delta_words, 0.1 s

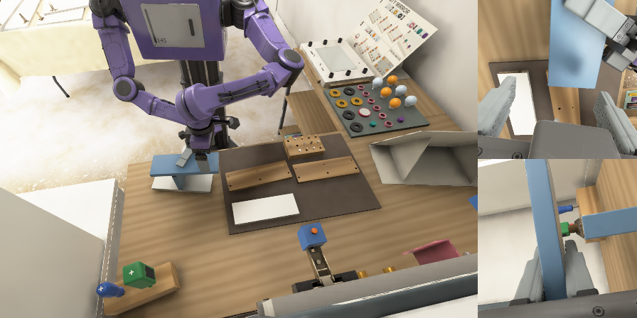R -206 657 416, -41 -1 -91, 0 100 0, 20. L -107 574 404, 0 100 0, 7 0 100, 94. Base. Camera 799, -1 83 56, 100 2 0

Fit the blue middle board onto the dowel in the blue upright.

R right 1 down 1 away 1 cw 4 close 20 L right 0 B500500500
